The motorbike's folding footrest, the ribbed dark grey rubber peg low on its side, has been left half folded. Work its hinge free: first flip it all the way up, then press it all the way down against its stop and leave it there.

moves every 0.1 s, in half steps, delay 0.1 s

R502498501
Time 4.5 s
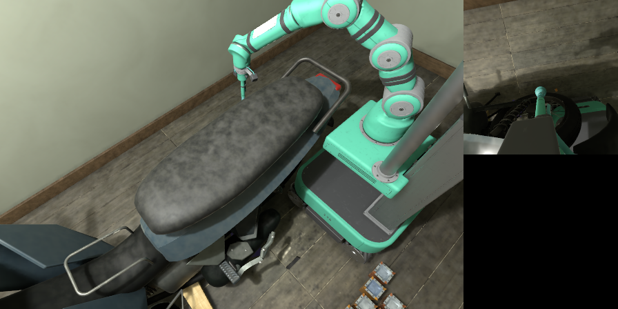C557 R501742476500600500577500564040e574611445

R498482495
R491460484501500503500
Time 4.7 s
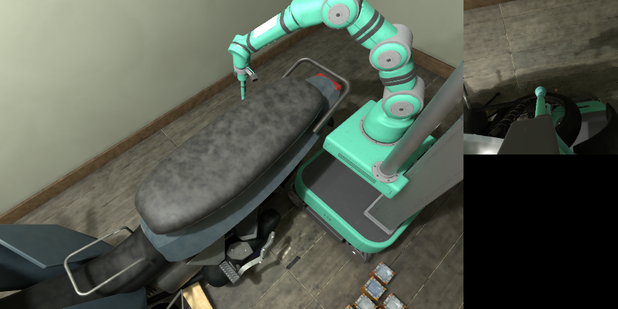C557 R501741476500600500577500564040e575611445

R482432473502500507500
R478412465504500508500
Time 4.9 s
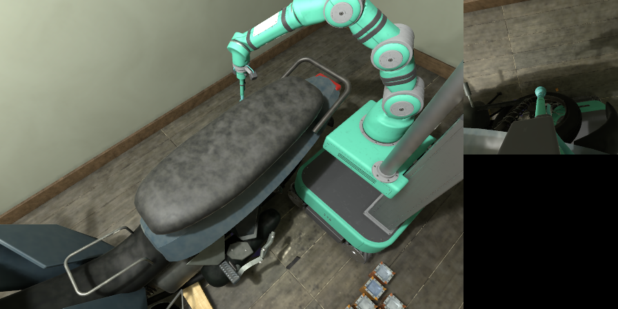C557 R499734473498600501577501564040e577607442

R473400461505498510500
R473398461505498510500
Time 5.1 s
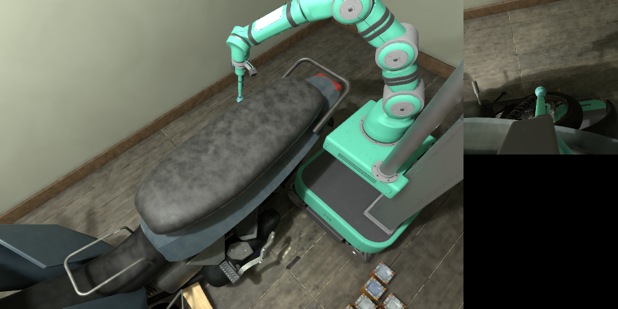C557 R496724469494600503576503565040e581602438

R475398462503500510500
R476398458503500510500
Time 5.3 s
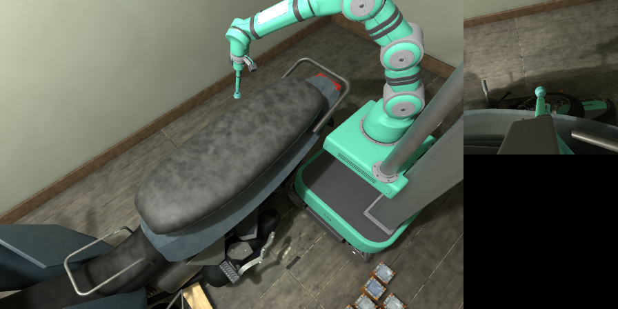C557 R493713465490599505576504565040e585598435

R478400454504498512500
R481402449504498512500
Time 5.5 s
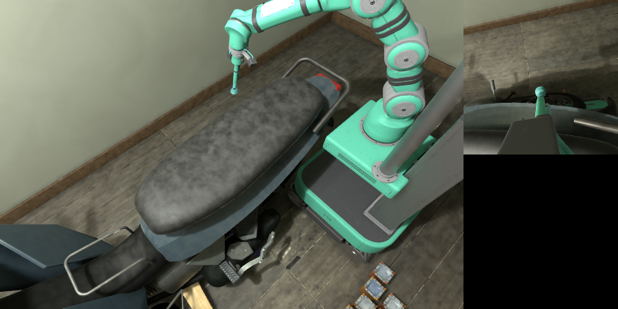C557 R491702459486599507575507565040e590595431

R486404442502498511500
R488410435501498511500
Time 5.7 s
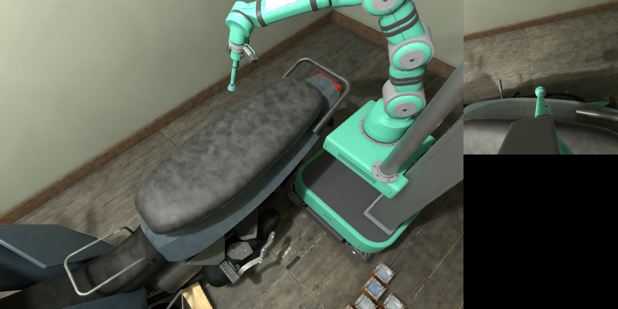C557 R489691453481598508575509566040e594591428

R495418428501498509500
R500424420501498509500
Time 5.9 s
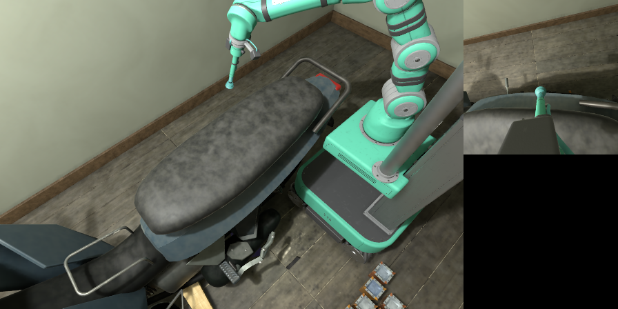C557 R488683445477597508574511567040e599589424

R505434411501496509500
R509444406499496508500
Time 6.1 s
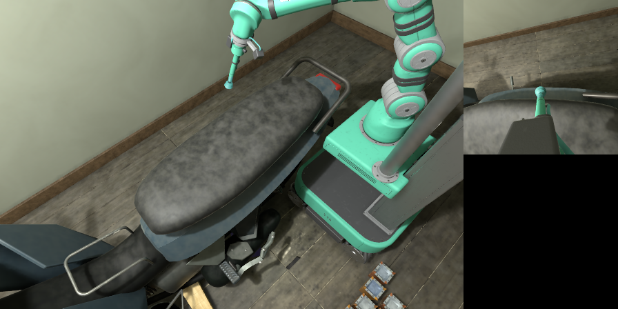C557 R488675436474596509572513568040e603587421

R513454401497496508500
R516462398498494506500
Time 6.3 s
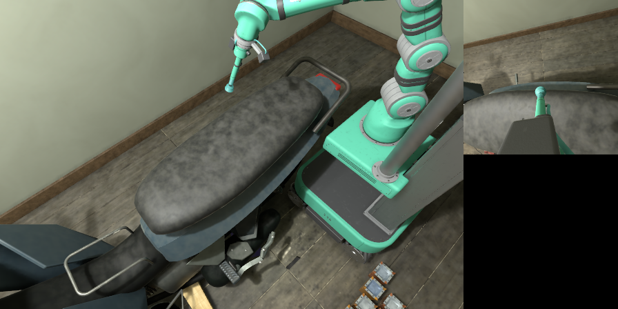C557 R490670425471595508571516569040e608585418

R519472395499494504500
R521478395496494505500
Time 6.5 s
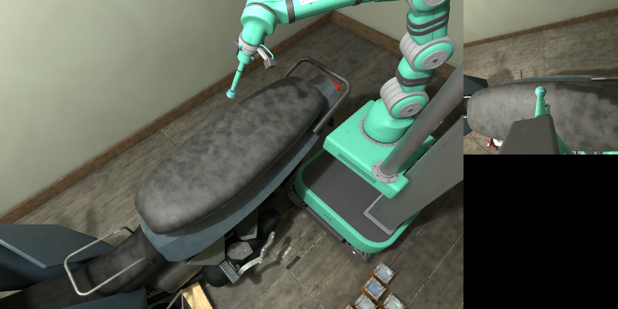C557 R492667413469595508569517570040e611584415

R523482394496494505500
R526488393497494503500
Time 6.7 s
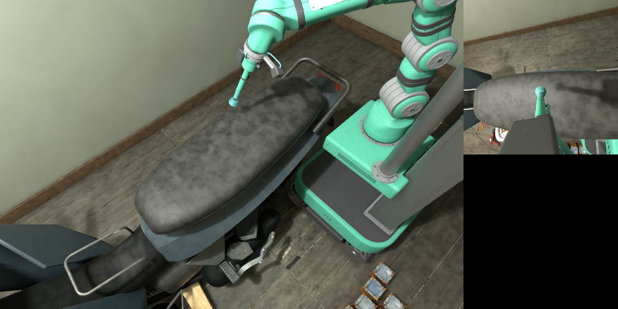C557 R494665401467594506567519571040e614583413

R528496393497492503500
R529500396497492503500
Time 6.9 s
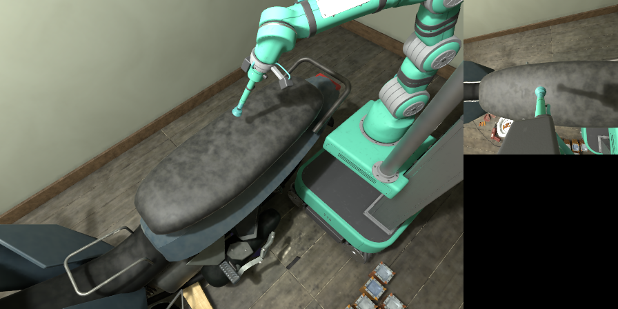C557 R497665389465594505565520573040e616583411

R529508396497492503500
R529514396496492505500
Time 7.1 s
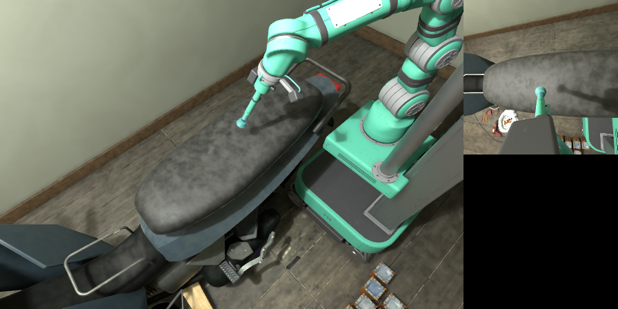C557 R500666378464593504563521575040e617583409

R530522398496494505500
R530530400497494503500
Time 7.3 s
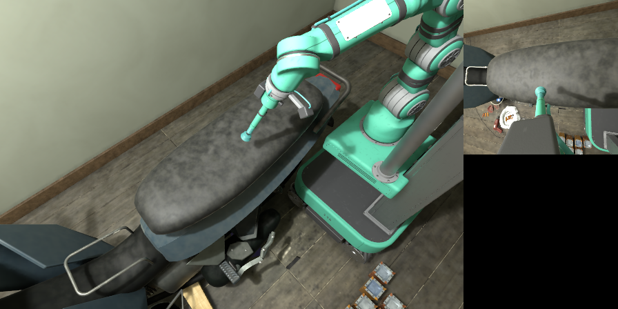C557 R504668366462592503561523576040e618583407

R525540403499492504500
R520550405499492504500
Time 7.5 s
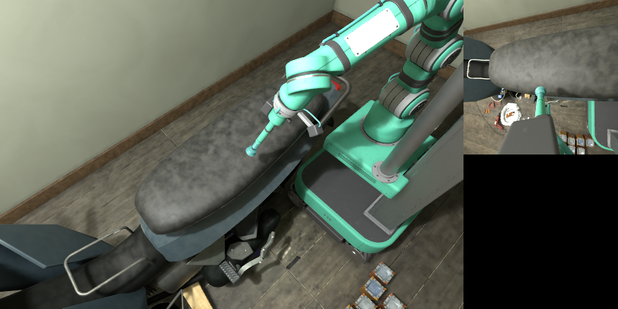C557 R506673355461592502559524578040e617584404

R517560413497494503500
R513570420497494503500
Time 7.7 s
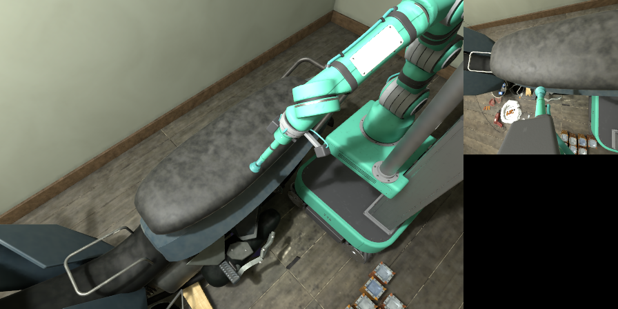C557 R508680345460591501557524579040e615586400

R508576427498494506500
R502582431498494506500
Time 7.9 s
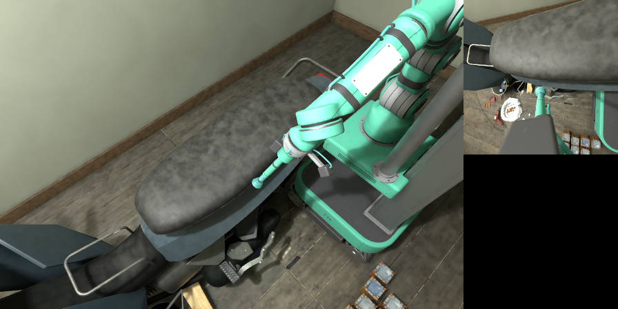C557 R509688337458591500555525580040e612588395

R500586437498494506500
R498592442500494506500
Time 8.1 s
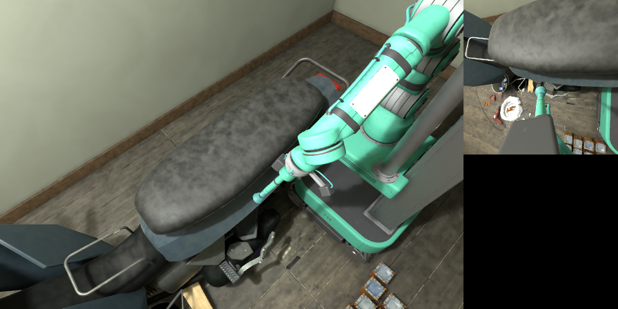C557 R509698330456590499553526581040e608591390

R498594449500494506500
R497596453498494506500
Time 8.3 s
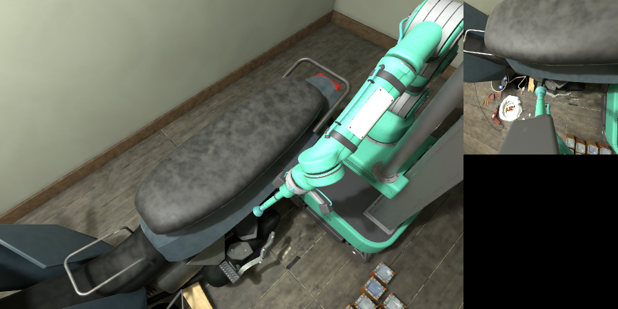C557 R509709324455589499551526582040e605595384

R494598456498494506500
R495600458497494508500
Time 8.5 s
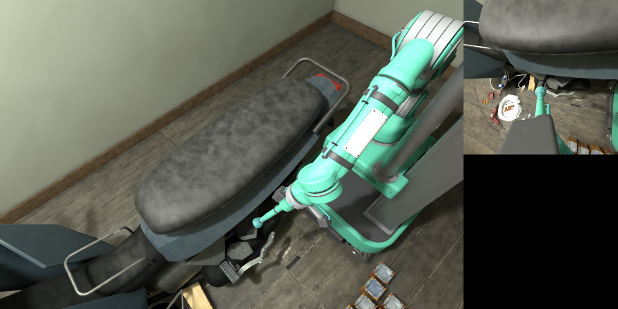C557 R508720319453588499549527583040e601600379

R495598460497492508500e471548454
R496600463496492507500e469552454
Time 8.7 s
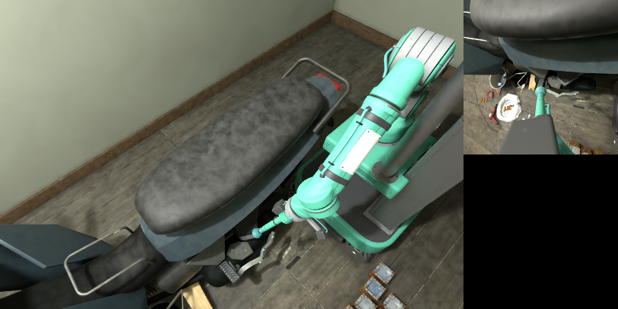C557 R508731314451587497546528584040e597606373

R495602465496492507500e471556456
R496602467496492507500
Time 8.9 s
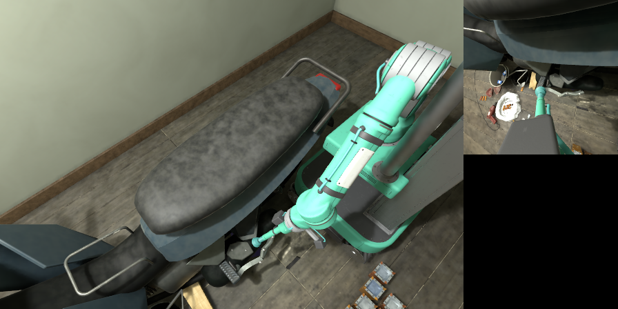C557 R507743310450586495543530585040e594612368

R498600468494490506500
R498602468494490506500
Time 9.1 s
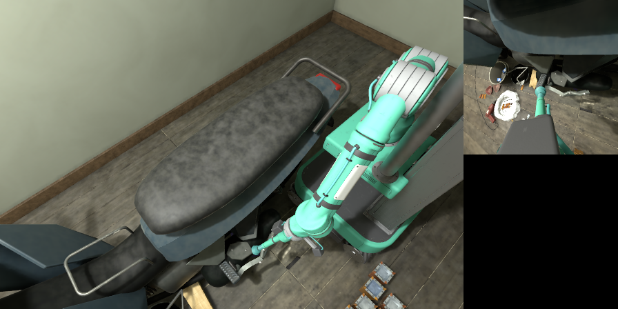C557 R507754306448585492540532586040e591620363

R498602468494490506500
R498602468492490506500
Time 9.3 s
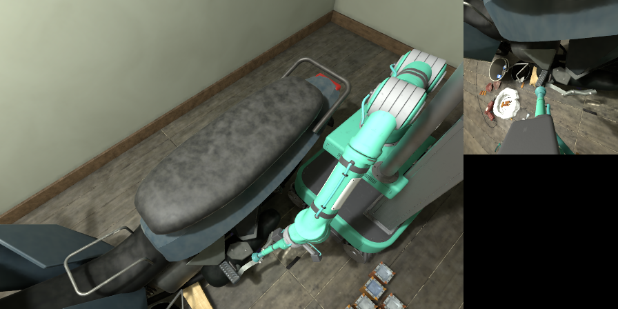C557 R507766302447584489536534587040e589629360

R498602470490488505500
R500602470490488505500
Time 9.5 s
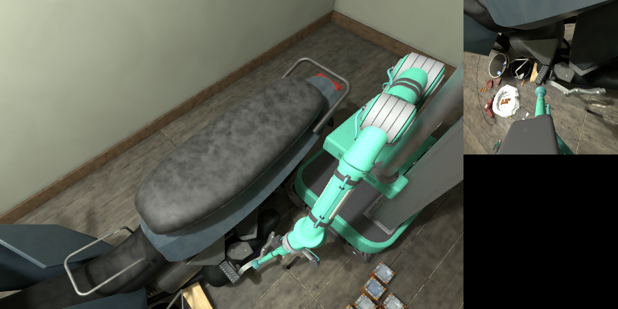C557 R507777299446583484532537587040e588640358

R499594472490488505500
R500580477490488505500
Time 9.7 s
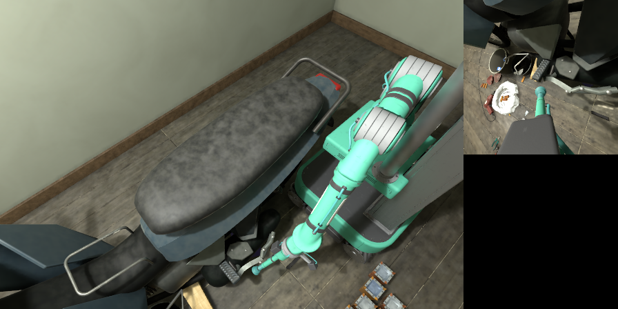C557 R507789296446582480528540587040e588651357

R499560485492492504500
R497538490495494502500
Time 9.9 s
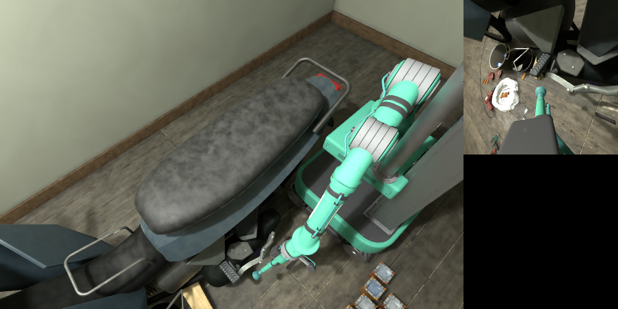C557 R508796294446581476525542587040e588659358

R498520493495496502500
R499506497
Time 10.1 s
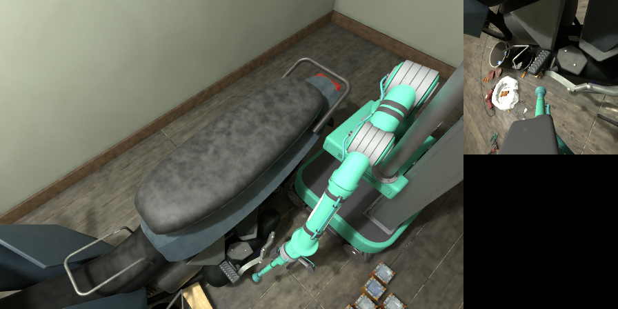C557 R507799293446580474524544587040e588663359

hold
hold
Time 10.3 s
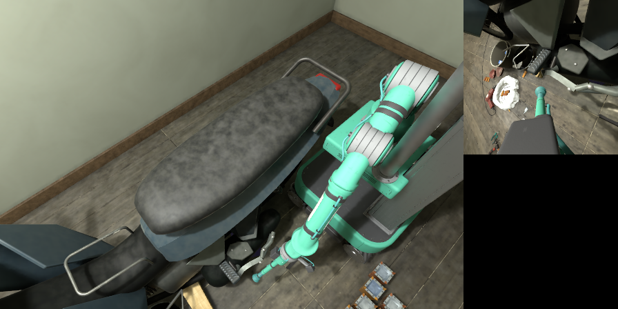C557 R507799293446580474523544587040e589663359

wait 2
R499496502
R499494502
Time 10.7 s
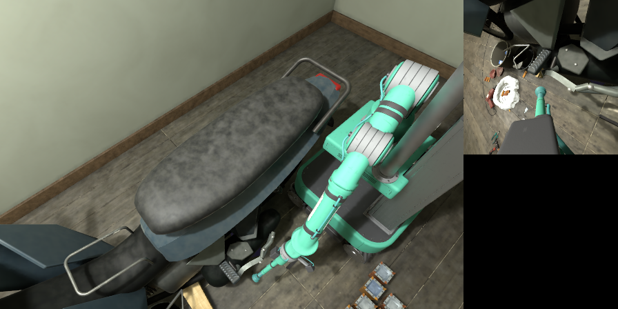C557 R507799293446580474523544587040e589663360

hold
hold
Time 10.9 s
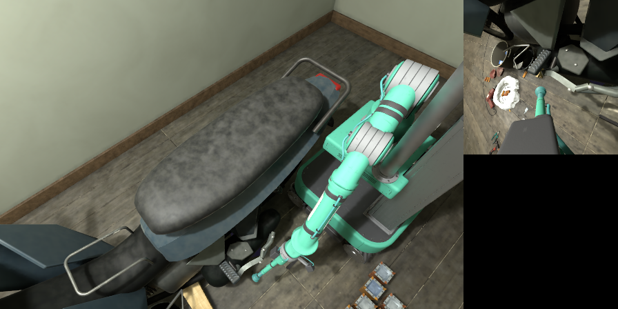C557 R507799293446580474523544587040e589663360

R498500499
R492508493501500503500
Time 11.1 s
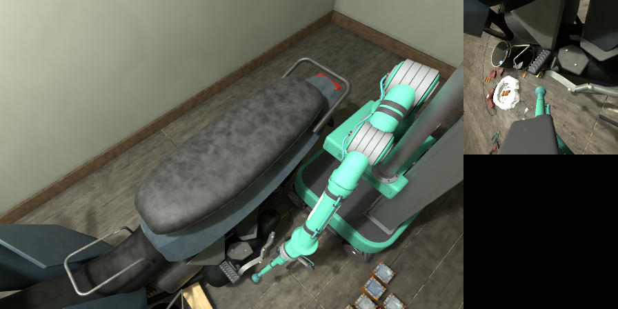C557 R507799293446580474523544587040e589663360

R483518488
R474528485503502503500
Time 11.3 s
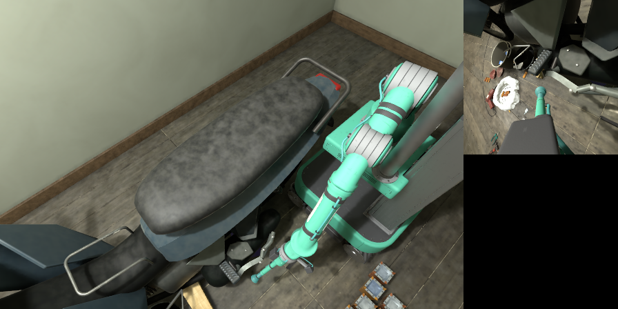C557 R505801291445579474523544587040e588666358

R464530488504502506500
R461524495502502505500
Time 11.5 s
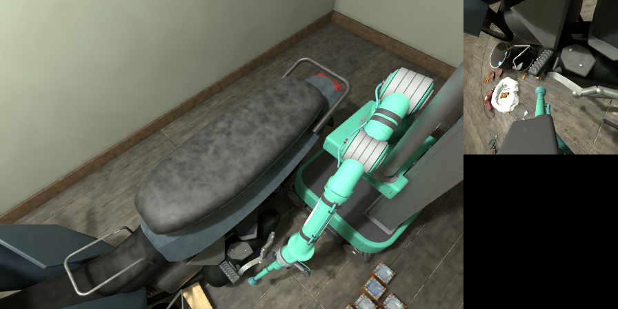C557 R501805290443579477523542588040e585671355

R461514504501502504500
R466504512
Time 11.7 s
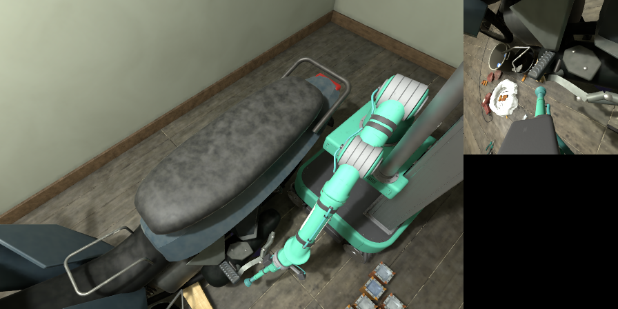C557 R497807290442578477523542588040e583674355

R473494516
R477482518
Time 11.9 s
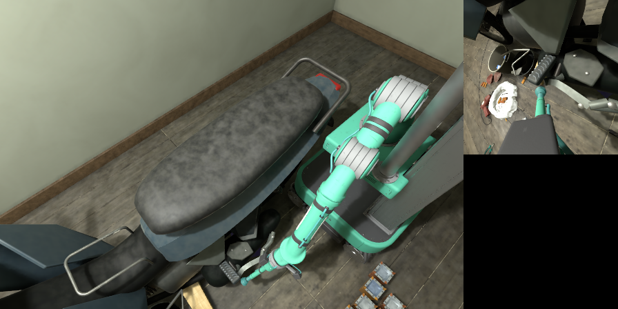C557 R494806292442578477523542588040e582674356

R481476519e496488518
R485472520
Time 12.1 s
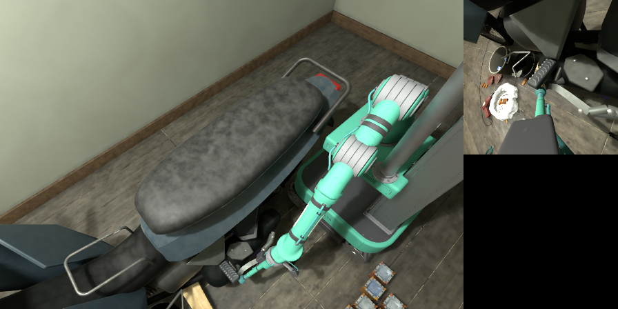C557 R492804294442578477523543588040e581673358

R485470520
R485468518
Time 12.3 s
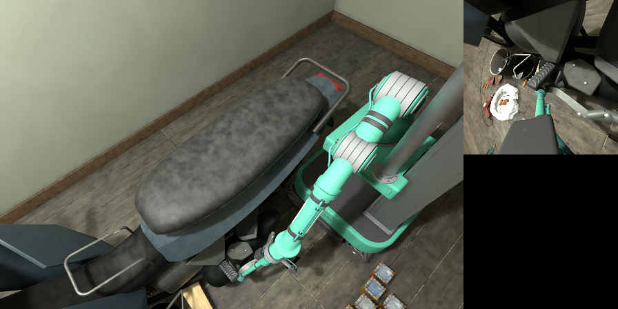C557 R490801296442578477523543588040e581671360

R489468515
R489470513
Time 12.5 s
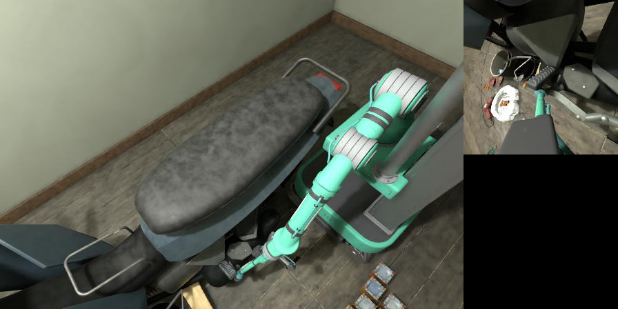C557 R489798297442578477523543587040e580668361

R489474513
R492482512
